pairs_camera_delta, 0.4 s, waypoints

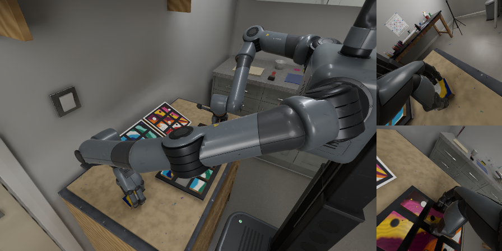R 146 20 987, -9 85 52, 46 -43 78, 45, tips 17 15 123, 26 76 125, 6 76 125, -14 42 57. L -201 256 668, -2 80 60, -76 -40 51, 46, tips 17 -15 124, 26 -78 125, 6 -78 125, -13 -40 65. Base. Camera 645, 3 -80 -60

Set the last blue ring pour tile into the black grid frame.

R: position x=+0 y=+0 z=+0 grip=-15 thumb thumb_x=+0 thumb_y=+3 thumb_z=+0 index index_x=+0 index_y=-2 index_z=+0 middle middle_x=+0 middle_y=-2 middle_z=+0 ring ring_x=+0 ring_y=+0 ring_z=+0 | L: position x=+0 y=-2 z=-1 grip=-16 thumb thumb_x=+1 thumb_y=-13 thumb_z=-2 index index_x=+0 index_y=+6 index_z=-1 middle middle_x=+0 middle_y=+8 middle_z=-2 ring ring_x=+0 ring_y=+0 ring_z=-4 | base forward=+0 left=+0 turn_left=+0.0
